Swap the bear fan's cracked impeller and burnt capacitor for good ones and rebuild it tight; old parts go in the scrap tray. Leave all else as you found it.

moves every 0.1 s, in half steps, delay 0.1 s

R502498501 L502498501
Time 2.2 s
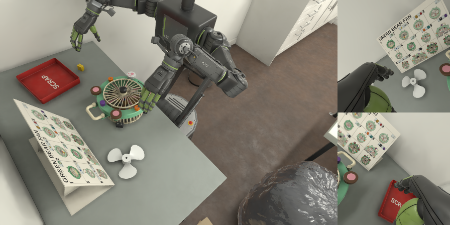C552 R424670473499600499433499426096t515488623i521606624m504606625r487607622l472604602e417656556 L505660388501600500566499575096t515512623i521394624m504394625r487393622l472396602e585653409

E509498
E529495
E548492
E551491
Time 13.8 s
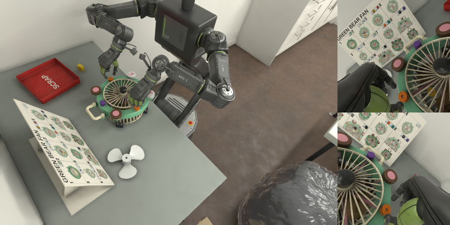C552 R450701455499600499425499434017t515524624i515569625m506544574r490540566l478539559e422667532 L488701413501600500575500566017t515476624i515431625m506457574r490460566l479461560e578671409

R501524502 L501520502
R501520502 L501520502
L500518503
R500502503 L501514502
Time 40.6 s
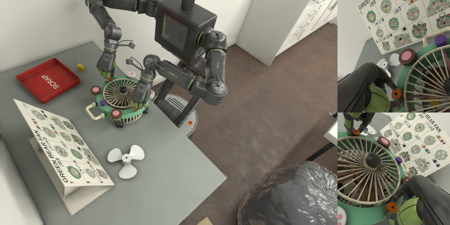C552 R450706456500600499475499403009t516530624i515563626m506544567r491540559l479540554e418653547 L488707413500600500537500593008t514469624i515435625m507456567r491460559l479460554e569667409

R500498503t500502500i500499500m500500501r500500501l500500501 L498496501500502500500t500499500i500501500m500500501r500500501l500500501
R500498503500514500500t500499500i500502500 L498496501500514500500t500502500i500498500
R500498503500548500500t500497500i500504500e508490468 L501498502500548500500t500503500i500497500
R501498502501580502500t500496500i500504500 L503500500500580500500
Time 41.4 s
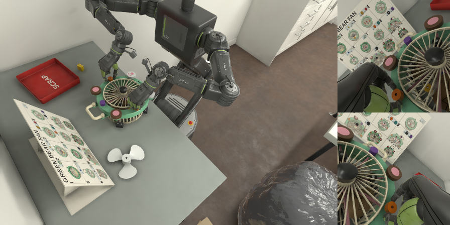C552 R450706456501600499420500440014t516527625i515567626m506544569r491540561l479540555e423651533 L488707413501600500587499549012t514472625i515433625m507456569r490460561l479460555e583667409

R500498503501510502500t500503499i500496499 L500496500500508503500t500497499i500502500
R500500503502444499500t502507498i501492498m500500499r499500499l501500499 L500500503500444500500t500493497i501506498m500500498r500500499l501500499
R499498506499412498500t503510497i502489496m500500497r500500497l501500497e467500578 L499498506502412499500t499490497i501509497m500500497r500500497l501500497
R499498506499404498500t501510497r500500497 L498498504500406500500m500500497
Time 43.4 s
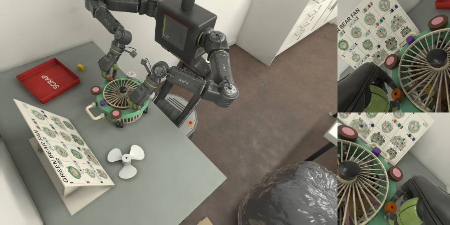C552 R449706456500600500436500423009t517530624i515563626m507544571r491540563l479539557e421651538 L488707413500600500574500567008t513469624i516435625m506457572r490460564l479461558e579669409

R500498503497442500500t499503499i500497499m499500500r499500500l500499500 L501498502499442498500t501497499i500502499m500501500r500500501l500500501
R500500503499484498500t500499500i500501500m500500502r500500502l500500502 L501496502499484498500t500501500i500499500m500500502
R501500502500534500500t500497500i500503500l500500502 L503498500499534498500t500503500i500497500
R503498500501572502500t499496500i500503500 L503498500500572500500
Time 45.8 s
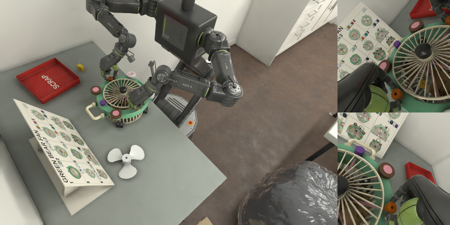C552 R449706456501600499407500462010t514528625i515564626m506543574r490540566l478539560e426650526 L488707413501600500597499525011t515470624i515433625m506457574r490460566l478461560e586667409

R499498506500424500500t501508498i501489497m500500497r500500497l501501498e472498565 L499496506500424500500m500500497
R499500506499408498500t501508498i502488497l501500497 L498496507500408500500t501492498i501507498m500500497r500500497l501499497
R501500504500404497500m500500497r500500497l501500497 L498498504500404500500t502492498m500500497r500500497e435490497
R501500504500402497500t499508498m500500497r500500497e478512577 L498498501502404499500t503492498m500500497r500500497l500500498
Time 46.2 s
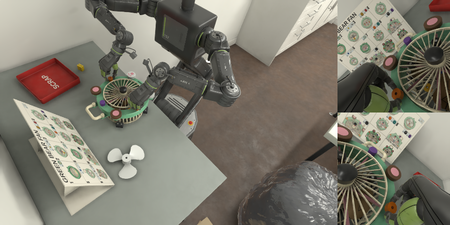C552 R450706456500600500430500429009t516529624i515563626m506543572r490540564l479539558e421650536 L488707413500600500579500562008t514468624i515434625m507456571r490460563l479460557e581667409

R501498504499426498500t499504499i500495499m500500499r500500499 L500496503499428498500t501496499i500503499m500500499r500500499
R500498503497466500500t500499500i499500500m500500501r500500502l500500501 L500496503499464498500t499500500i500499500m500500502r500500502l500500501
R500500503500514500500t500498500i499502500m500500502r500500502 L500498500499512498500t500502500i500497500r500500502
R501500502500558500500t500496500i500503500 L500498500500558500500
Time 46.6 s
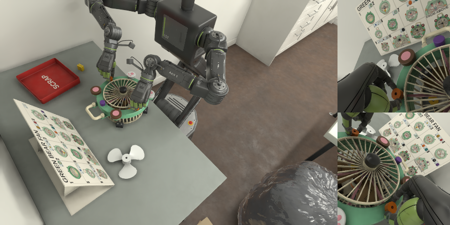C552 R450706456500600499474499403010t517529624i515564626m506543570r491540563l479539556e418652547 L488707413500600500538500592009t513469624i515434625m507456569r491460561l479460555e569666409

R503498500500586500500l500500501e519488433 L503498500500586500500i500499500
R503496498501594502500t500499500 L506498501500594500500i500501500
R502496499500594503500t498506500i500498499m500500503r499501502l500500502 L503498500500594500500t502500500i500503500m500500504r499500504l500501504
R500498500500592503500t499505500l500500502e537494416 L500498500500592500500t501500500
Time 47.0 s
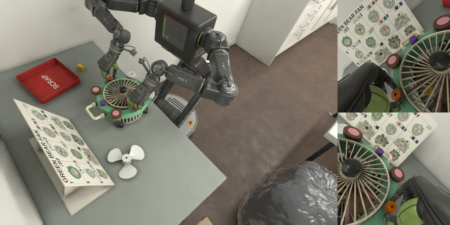C552 R450706456501600500428500431014t517526624i515567626m506543572r491540564l479539558e422650536 L488707413501600500581499559012t514471624i515432625m507456570r491460563l479460556e581666409

R501498502501558502500t499505500i500499500m500500502r500500502 L498496501500556503500t501501500i500503500
R501498502501486502500t500502500i500498500 L500498503500486503500i499503500
R498498504500430500500t501506498i501494498m500500498r500500499l500500499 L501498504500432500500i500503500
R498498507499408498500t501508497i501490497m500500497r500500497l501500497 L499498506502408499500t500498500i500501500
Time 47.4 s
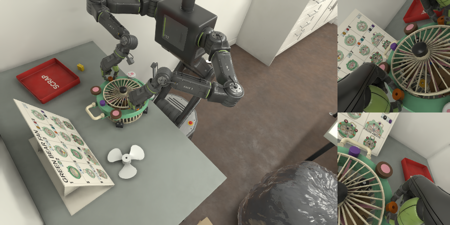C552 R450706455500600500409500459010t515530625i515566626m506543574r490540566l479539559e425650527 L488707412500600500596500529011t515472624i515434625m507457574r490460566l478461560e586667409

R499498506500404497500i501492498m500500497e472506582 L500498503500404500500t501494499i501505499m500500498r500500498l501500498
R500498503500404497500t497508498i501492498m500500497r500500497l501500497 L501498502500404500500t501491498i501508498m500500497r500500497l501500497
R500498503499420498500t498505499i501495499m500500499r500500499l500500499 L501498502500420500500t500496499i500505499m500500498r500500499l500500499
R498498504497458500500t500501500i500499500m500500501r500500501l500500501 L500498503500458500500t500501500i500499500m500500501r500500501l500500501
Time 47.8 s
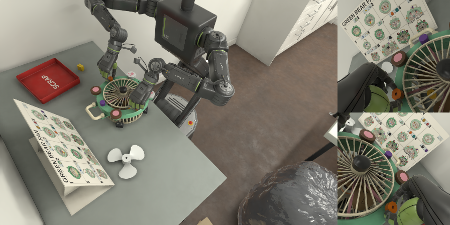C552 R450706456500600500457501410008t517530624i515564625m507543571r490540563l479539556e419651543 L488707413500600500554500584009t515470624i516435625m507456572r490460565l479461558e574667409

R497498502498504501500t500498500i500502500m500500502 L500498503499504498500t501504500i500497500m500500502r500500502
R501498502500550500500e509492466 L501498502499550498500i500497500m500500502l500500502
R503498500500580500500 L503498500500582500500l500500501
R503496498501592502500e525486421 L504496499501594502500
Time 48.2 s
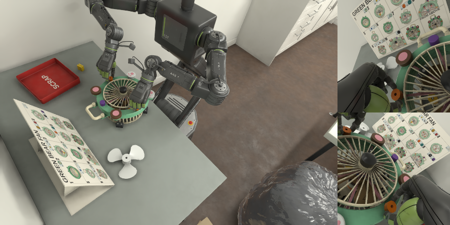C552 R449706456500600500458500409011t518528624i515566625m507543572r490540564l479539557e419652545 L487707413500600500553500585013t515473624i515433625m507456574r490460566l478461560e573667409

R503496498501594502500t498505500i500497500m500500502r500500502l500500502 L503496500501594502500t500496500i500505500m499500500
R502496499500594503500t498500500 L501498502500592500500
R501498502500580503500t498500500i499501500e534496429 L498498501500580503500i500505500
R501498502501546502500t501504499i500497499m499500500 L498496501501546504500t500497501i500500499
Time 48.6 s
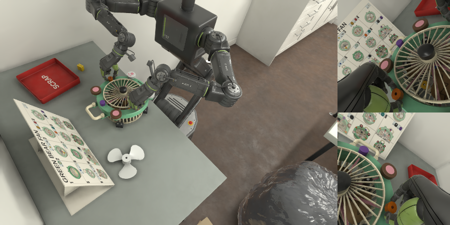C552 R450706456500600499410500456011t515529625i515565625m507543574r490540565l479539559e425650528 L488707413501600500595499532010t515471624i515434626m506456574r490460566l478461560e585668409

Rt501508498i501494498m500500497r500500497l500500497 Lt500499500i500504499l501500499
Rt501506499i501496499 L501496504500502500500t500494498i501508498m500500498r500499498l501500498
Rt500504499m500500497r500500497 Lm500500497r500500497l501500497
Rm500500497r500501498l500501498 L500498503m500500497r500500497
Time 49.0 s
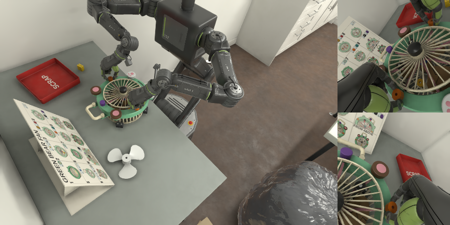C552 R450706455500600499403500475009t515530624i516564625m507544572r490540563l479539557e428650523 L488707413500600500599500512010t516470624i515435625m506456574r490460566l479461559e586668409

R500498503500490500500m500500497 L500498503500488500500m500500497r500500497l501500497
R501498504500456500500r500501498 L501498504500456500500m500500497r500500497
R499498506499424498500 L501498504500426500500m500500497r500500497l500500498
R499498506499408498500e465506582 L501498504499410498500t501494499m500500497r500499497l500499498
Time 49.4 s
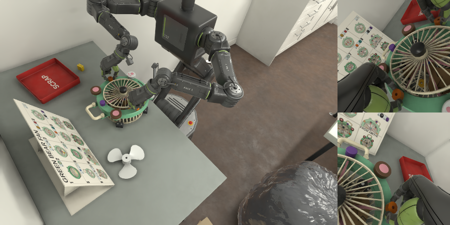C552 R450706455500600500408500462009t515530624i516565625m507544568r490541561l478540555e426650526 L488707413500600500597500526009t515470624i515436625m506456570r490460562l479461556e586668409

R500500503499404498500 L500498503499404498500t501493499i501508498m500500497l500499498
R500500503499404498500t499505499i500496499m500500499e475510579 L500498503500404500500m500500497r500499498l500499498e423492498
R500498503499414498500t499504499i500497499l500500499 L501498502500414500500t501495499i500506499
R500498503499450498500t500501500i500499500m500501500l500500499 L501498502499448498500t501499500i500502500m500500501r500500501l500500501
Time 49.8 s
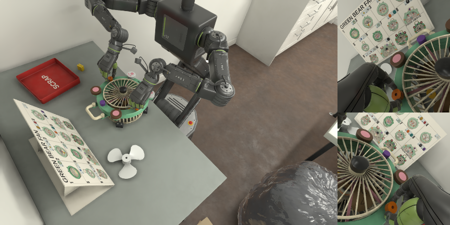C552 R450706456500600500454500411009t516530624i516564625m507544568r490541560l478540555e419651543 L487707413499600500558500582009t514470624i516436625m506456566r490459559l479460553e575667409

R498500501499494498500t500499500i500502500m500500501l500500501 L501498502499494498500t500501500i500499500m500500502
R500500500500542500500t499498500l500500501 L503500500502542499500t500503500i500497500
R503498500501578502500t499499500 L504500502502578499500
R504496499501592502500e521484426 L503498500500592500500
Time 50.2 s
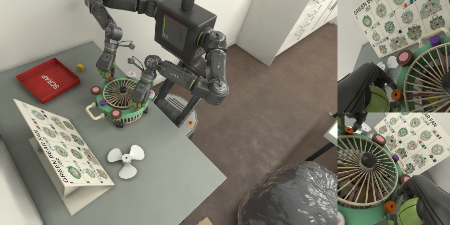C552 R449706456500600500461500408011t517528624i515566625m507544568r490541560l478540555e419652545 L487707413500600500551500586012t514472624i515434626m506456567r490459560l478460554e572667409

R504496499500594503500t499505500i500498501m500500506r500499506l501499504 L503496500498594501500t501494500i500507500m500500507r500500506l501501506
R502496499500592503500 L501496502500592503500t501494500i500506500
R500498500500580503500t499502500i500496500e534498429 L498496501500578503500t501495500r500500505e528498504
R500498503500518500500t500502499i500498499 L498498501500516503500t501498499i501506498l500500501
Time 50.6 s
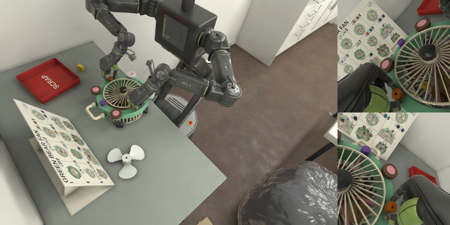C552 R450706456500600499412500453010t515529625i515566626m507543573r491540565l479539558e424650529 L488707413501600500594499535009t514470625i515434627m506457572r490460565l479461559e585668409

R500498503500450500500t502507498i501494498m500500498r500500499l500500499 L500498503500450500500t500493498i501510497m500500499r500500499l500500499
R499498506500414500500t502510498i501492498m500500497r500500497l500500497e467500576 L499498506502414499500t500491497i502512496m500500497r500500497l500500497
R499498506499406498500t500509498m500500497l501500497 L499498506500406500500
R500498503500404497500m500500497r500500497 L500498503500404500500i502511497m500500497r500500497l501500497
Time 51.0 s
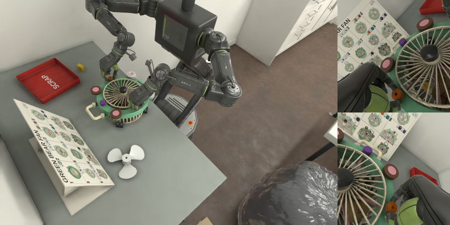C552 R450706456500600500423500436009t516530624i516564625m507544572r491540565l479539558e422650534 L488707413501600500585499553008t514470624i515436626m506456573r490460565l479461559e582667409

R500500503499410498500t498507498i501494498l501500498e481514570 L501496502500410500500t502493498i501508498m500500498
R500498503497442500500t499502499i500498499m500499500r499500500l499500500 L501496502499442498500t501497499i500503499m500501500r500499500l500499500
R500498503500484500500t500499500i500501500m500500502r500500502l499500501 L500496503499484498500t500501500i500499500m500500502r500500502l500500501
R501498502500532500500t500497500i500503500 L501498502500532500500t500503500i499497500
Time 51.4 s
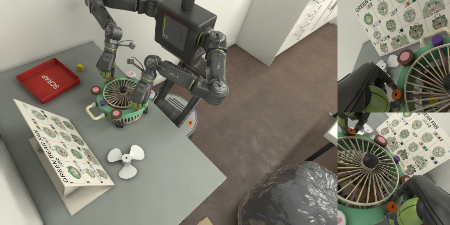C552 R450706456500600499473499404009t517530624i515565625m507543570r490540562l479539555e418652547 L488707413500600500539500592009t513470624i516436626m506456570r490460562l479460556e569667409

R503498500500572500500 L503498500500572500500t501503500i500496500e560496497
R504498499500590500500t500498500 L503498500498592501500l500500501
R503498498501594502500t499505500i500497500m499500502r499500502l501500503e530484414 L503496500498596501500t502495501i500506500m500500502r500500502l500500503
R502498499501594502500 L503498500500594500500t502495501i500506500
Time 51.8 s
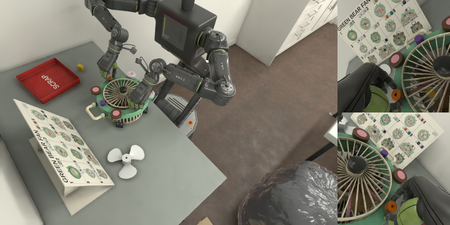C552 R449706456501600499436500423013t517527624i515567625m507544572r491540564l478539557e421651539 L487707413501600500574500567014t514474624i516432626m506456572r490460564l479461557e579666409

R500496500500588503500i500496500 L500496500501586502500t501495500i500506500
R500498503501532502500t500502499i500499500 L498498501500530503500t500497499i501505499
R500498503501460502500t501507498i500495499m500500499r500501498l500500499 L500498503500460503500t499493497i501509497m500500499r500500498l500500498
R499498506500418500500t502509497i501493498m500500497r500500497l500500497e471500568 L499498506500418500500t499490497i501510497m500500497r500500497
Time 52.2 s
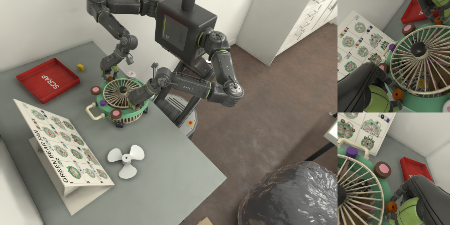C552 R450706455500600499406500465010t515530625i515566626m506544574r490540566l479539559e426650526 L488707412500600500597500523010t516471625i515436626m506456574r490460566l479461560e586667409

R499498506499406498500 L499498506502406499500i501510497l501500497
R498498504500404497500t499509498i501492498m500500497r500500497l501501497e474508581 L500496503500404500500m500500497r500500497e432492497
R500498503499406498500t499508498i501493498l501500498 L501496502500406500500t502492498i501509497m500500498l501500498
R500498503497434500500t499504499i500497499m500500499r500500499l501500500 L501496502500436500500t501496499i500504499m500500499r500500499l500499500
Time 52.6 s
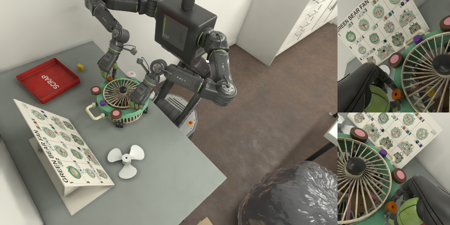C552 R450706456500600500447500415008t517531624i516565625m506544571r490540563l479540556e420651541 L488707413500600500563500578009t513470624i515437626m507456571r491460563l479461557e576666409

Rt500499500i500501500m500500501r500500502l500499502 Lt500501500i500499500m500500501r500500502l499500501
R500498500500524500500t500497500i500503500r500500502 L501498502499522498500t500502500i500497500r500500502
R502498499500566500500t499498500e512486453 L501498502499566498500t501504500i500496500
R504498499500588500500m500500501 L503498500500588500500m500500501
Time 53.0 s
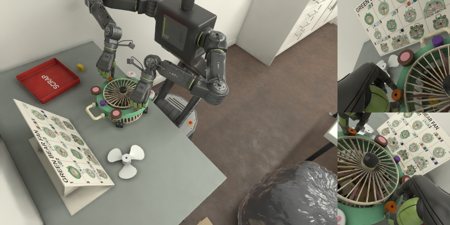C552 R449706456500600500466500406011t518529624i516566625m506544570r490540563l479539557e419652546 L487707413500600500546500589011t513472624i515435626m507456571r491460563l478460557e571666409

R504498499501594502500t497503500i499499500m500500504r500500502l500500502 L503498500500594500500t502497500i500503500m500501503r499500503l501500502e568500500
R502498499501594502500t498505500i500497500 L503496500500594500500t501494500i500506500
R500496500500590503500i500496500 L500496500501590502500i500507500
R501496502500544503500t500500499i500496500 L498496501500542503500t501500500i500503499e514512502
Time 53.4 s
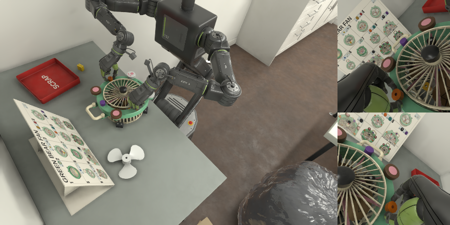C552 R450706456501600499415500447011t515529625i515567625m506543574r490540565l478539559e424650531 L488707413501600500591499541010t514471624i515434626m507457573r490460566l479461559e584666409

R501498502501470502500t501502499i499500500e490492523 L500498503500468503500t500496499i501507498r500500499
R499500506502420499500t501506499i501496499m500500499 L501498504500422500500t500490497i502510497m500500497r500500497l500500497e472510499
R499498506500406497500t500511498i501492498m500500497r500500497l501500497 L499496506500406500500
R499500506499404498500 L500498503500402500500t501492498m500500497r500500497
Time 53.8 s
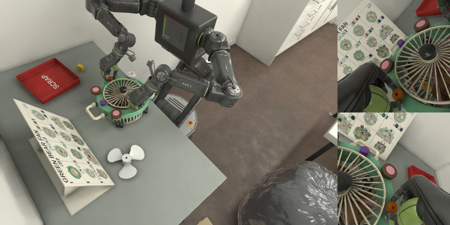C552 R450706455500600500420500440009t516530624i515566625m506544574r490540566l478539559e423649532 L488707413500600500588500548009t514470624i515436626m507457573r490460565l479461559e583668409

R498500504499404498500t498509498 L500498503500404500500m500500498l501500498e420486501
R498500504499430498500t499504499i501497499r500500501l500500501 L500496503500432500500t501496499i500504499m500500499l500500499
R497498502t500499500i500501500m500500502r500500502 L498496501499470498500t501500500i500499500m500500501r500500501l500500501
R498500501500518500500t500497500i500503500e503490490 L498498501499518498500t501502500i500497500
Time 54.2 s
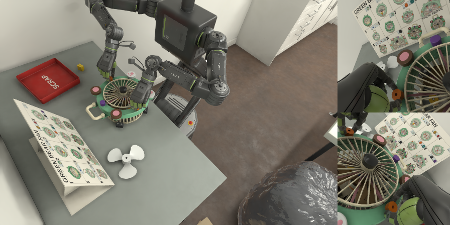C552 R450706456500600500471500404008t517531625i515565625m506544572r490540563l479539557e419652547 L488707413499600500541500591009t513470624i516436626m507456570r490460562l479460556e570667409

R500500500500562500500t499497500i500503500m500500501l500500501 L501498502500564500500t501504500i500496500
R502498499501586502500t499498500 L504498502500588500500
R504496499501594502500t498502500i499500500m500500501r500501501l500500502 L504498499500592500500t501499500i499501500m499500503r500500503l501500503
R504496499500594503500t498506500i500496500e531490416 L503498500500592500500t502495500i500507499
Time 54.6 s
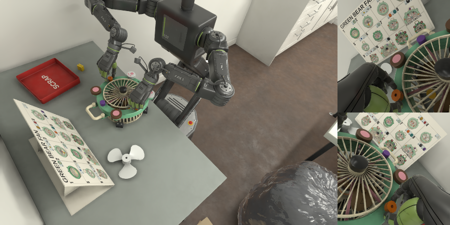C552 R449706456501600500440500420013t517528625i516568625m506544573r490540565l478539558e420650540 L487707413500600500571500571014t514474624i516432626m507456571r490460563l478460557e578667409

R502498499500592503500 L501496502501592502500t501495500
R500498500501550502500t500501499i500495500 L498496501501550502500t501495500i500502499
R500498503500478500500t501506498i500497499l501500499 L498498501501478502500t500497499i501505499l500500499
R499498506500428500500t502510497i501493498m500500497r500500498l501500498e472500562 L501498504500428500500t500493498i501509498m500500497r500500497l500500497e478490497
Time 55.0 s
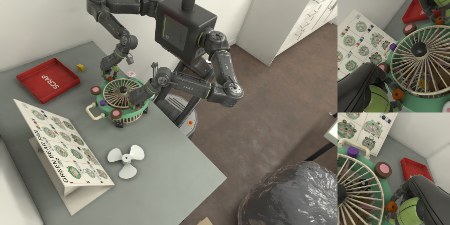C552 R450706455500600499406500466010t515530625i515566626m506544574r490541566l478539560e426650525 L488707413500600500598500522010t515471625i515436626m506457574r490460566l479461560e586668409

R499498508500408500500t501511497i501493498r500500497l501500497 L499498506500408500500t500492498i501510498
R499498506502404499500t499510497m500500497r500500497 L498498504500406500500m500500497r500500497l501500497
R498500504500404497500t497509497m500500497r500500497l501500497e477512578 L500498503500404500500t502492498m500500497r500500497l501499498
R497498502499422498500t498505499i500496499m500500499r500500499l500500499 L500498503499422498500t501495499i500505499m500500499r500500499l500500499
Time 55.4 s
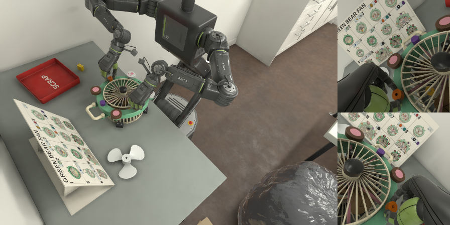C552 R450706456500600500442500418007t518532624i516565625m507544571r490540563l479539557e420651540 L488707413500600501568500574009t514471624i515437626m506456571r490460563l479460557e578667409

R497498502497460500500t500501500i500499500m500500501r500500501l500500501 L500498503499462498500t500499500i500500499m500500501r500500501l500500501
R498498501497508500500t500498500i500502500m500500502 L500498503499508498500t500502500i500498500r500500502
R500498500500554500500t499497500i500503500 L501498502502554499500t501504500i500496500l500500501
R500498500500584500500t499498500r500500501e519486435 L501498502502584499500t501503500
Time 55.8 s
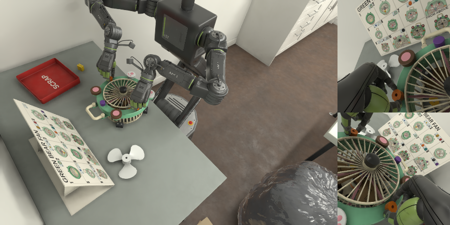C552 R450706456500600499469499405009t519530625i515566625m507544571r490540563l479539557e419652547 L487707413500600499543501590011t512472624i515436625m506456571r490460563l479460557e570667409

R503498500501594502500 L503498500500594500500t501501500i500497500m500500501l500500501e573500500
R504496499501594502500t497501500i500496500m500500503r500500503l500500502 L504498502498594501500t502494500i500506500m500500503r500499502l500501503
R502496499500592503500 L503498500500592503500i500506500
R501498502501562502500i500496500 L500498500501564502500t501494500i500506500r500500502
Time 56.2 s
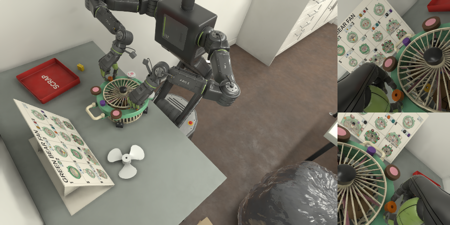C552 R450706456501600499418500443012t517528625i515567625m507544572r490540565l479539558e423649532 L488707413501600500589499546013t514473624i515433626m506456572r490460564l478461558e583667409

R501500502501494502500t500504499i500499499 L500498500501494502500t500498499i500505498
R501500504502434499500t500508498i500494498m500500498r500500498l500500499e477498553 L501498504500436500500t499493498i501508497m500500498r500500499l501499498
R499500508500408497500t500509498i501493498m500500497r500500497l501500497 L499498506500410500500t499491497i501510497m500500497r500500497e458494497
R498498507499404498500m500500497 L498498504500404500500m500500497l501499497
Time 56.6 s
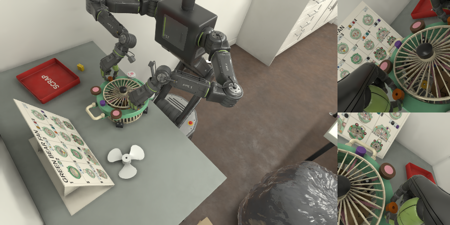C552 R450706455500600500416500446009t516530624i515564625m507544574r490540566l479539559e424650530 L488707413500600500591500542009t515471624i515436626m506456574r490460566l478461559e584667409

R498498504499404498500m500500497r500500497l501501497 L500498503500404500500t502492498m500500497r500500497
R498500504499416498500t497507498m500500497r500500497 L501498502500416500500m500500497r500500497l500500498e427494503
R497498502497452500500m500500497l500500498 L500496503499452498500m500500497r500500497l500500498
Rm500500497r500500497l500500498
